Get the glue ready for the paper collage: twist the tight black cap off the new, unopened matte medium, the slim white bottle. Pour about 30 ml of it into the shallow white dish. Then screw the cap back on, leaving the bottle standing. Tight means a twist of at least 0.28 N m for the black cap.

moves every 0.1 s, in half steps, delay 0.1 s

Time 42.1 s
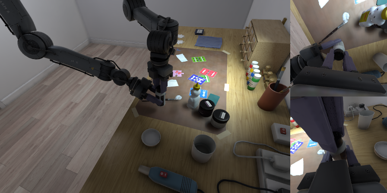C544 R511623370585542467464500407044e387556392 L508608371500600500539500408030e485545450

L502502500500612500500
L500502500500612500500e521488494
L500502502500612500500e502500502
L498504502500610500500e497504504
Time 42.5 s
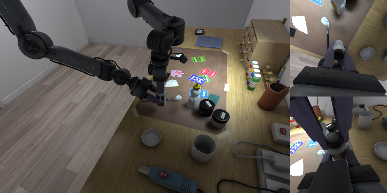C544 R511622370584542467464500407044e387555392 L508608371500600500467500406030e490542448

L500502502500610500500e502500500
L502500500500610500500e502498500
L500502500500598502500e498500502
L500502502502582502500e500498500
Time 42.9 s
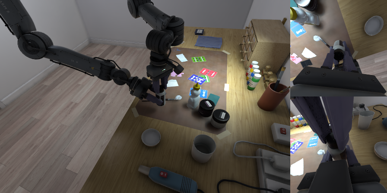C544 R511622370584542467463500407044e387555392 L508608371501600500410500457030e490542448

L500502502502550502500
hold
L498502500500504502500
L498502502
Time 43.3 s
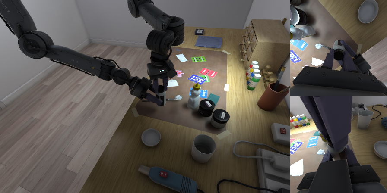C544 R511622370584542466462499407043e387555392 L508608371501600500403501477030e490542448

hold
R502498498500496500504
hold
hold
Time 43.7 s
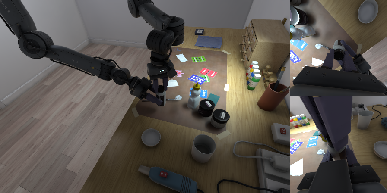C544 R511622370584542466463499407043e387555392 L508608371500600500403500477030e490542448

hold
hold
R502500498502498498500
hold
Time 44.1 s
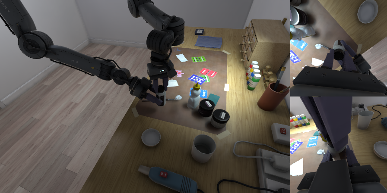C544 R511622370584542466463499407043e387555392 L508608371501600500403501477030e490542448

hold
R502498498
hold
hold
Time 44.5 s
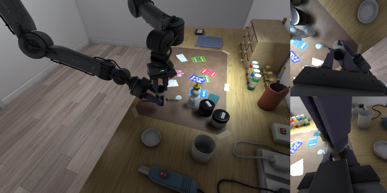C544 R511622370584542466462500407043e387555392 L508608371501600500403501477030e490542448

hold
hold
hold
hold
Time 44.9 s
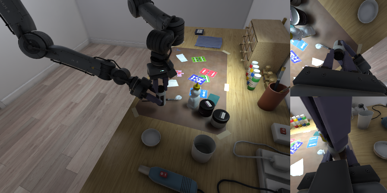C544 R511622370584542466462500407043e387555392 L508608371501600500403501477030e490542448

hold
R502498498500496500490
hold
L498502502500506500500
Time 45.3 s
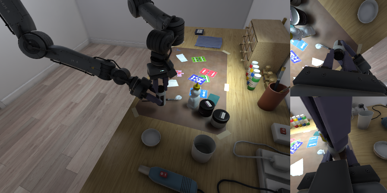C544 R511622370584542466463499407043e387555392 L508608371501600500403500477030e490542448

L498502502502520500500e496502499
R502500500 L498502502502526502500
L497502504502520502500
hold
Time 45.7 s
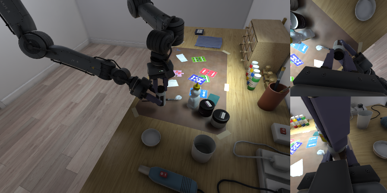C544 R511622370583542465461500408043e387555393 L508608371500600500401500487031e490542448

L498502502500508500500
hold
hold
hold
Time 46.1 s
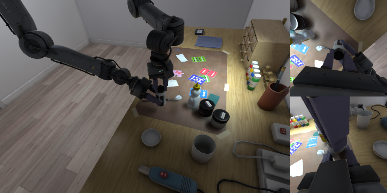C544 R511623370584542465461499408043e387555393 L508608371500600500401500488030e490542448

hold
hold
R502498500502494500527
hold
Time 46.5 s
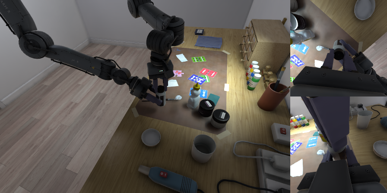C544 R511623370583542465461500408043e387556393 L508608371500600500401500488030e490542448

hold
hold
hold
R500502500500496500500 L502498498
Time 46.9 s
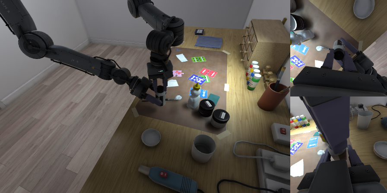C544 R511622370584542466463500407070e387555392 L508609371500600500400500491030e490542448

hold
R500502500500498500500
R493500503500498500510
R474494510
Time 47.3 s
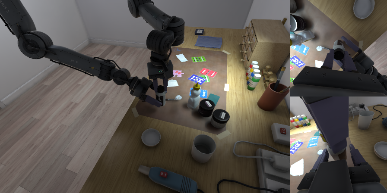C544 R511622370585542467464500407080e386555391 L508608371500600500400500491030e490542448

R452486520 L500504500
R428480528 L498516500
R417476532 L500528500
R428480528e424500493 L500540502
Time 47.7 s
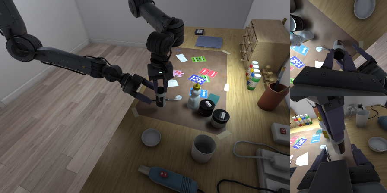C544 R496618375584542467464500407080e369557391 L508612371500600500400500490030e492542449

R452486520 L500542502
R480492509 L502532500
L504518499
L502510498
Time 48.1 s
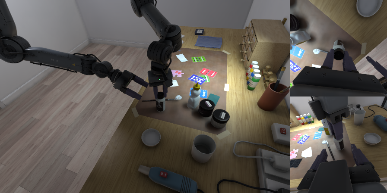C544 R490616378585542467464500407080e362557390 L508619371500600500400500490030e494541450

L500506498
hold
hold
hold
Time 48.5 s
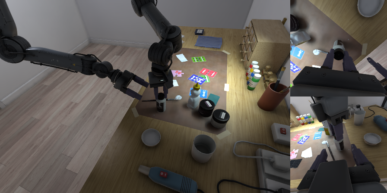C544 R490616378585542467464500407080e363557390 L508619371500600500400500490030e494541449

hold
hold
L498504502500500500525
hold
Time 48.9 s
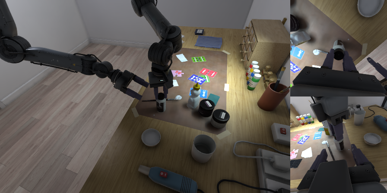C544 R490616378585542467464500407080e363557390 L508619371500600500400500490030e494541449

hold
hold
hold
hold
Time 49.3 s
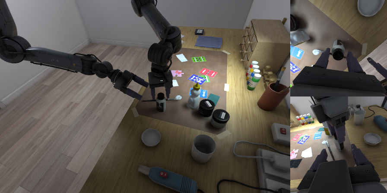C544 R490616378585542467464500407080e363557390 L508620371500600500400500490055e494541449

L500496500500500500530
L500488500
L500476500
L498460500e484508499
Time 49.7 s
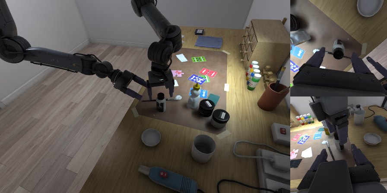C544 R490616378585542467464500407080e363557390 L508617371500600500400500490085e494541449

L498450500
L500448500
L502452498500500500500e470502487
L500466498e467506490
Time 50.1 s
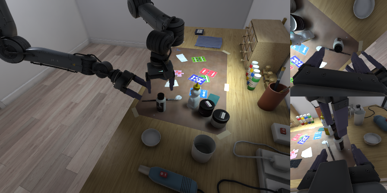C544 R490616378585542467464500407080e363557390 L508606371500600500400500490085e488542447

L498482502e477504494
L500492502
hold
hold
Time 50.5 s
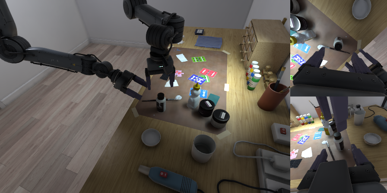C544 R490616378585542467464500407080e363557390 L508603371500600500400500490085e485543447

hold
hold
hold
hold
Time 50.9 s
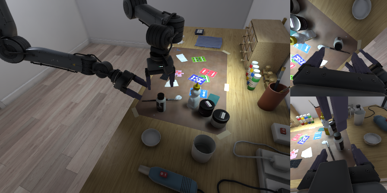C544 R490616378585542467464500407080e363557390 L508603371500600500400500490085e485543447

hold
hold
hold
hold
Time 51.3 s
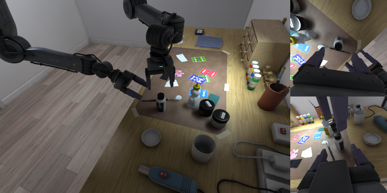C544 R490616378585542467464500407080e363557390 L508603371500600500400500490085e485543447

hold
hold
hold
hold
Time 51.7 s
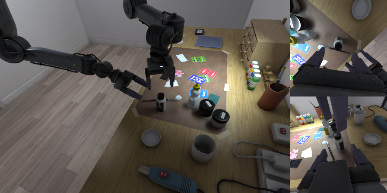C544 R490616378585542467464500407080e363557390 L508603371500600500400500490085e485543447

hold
hold
hold
hold
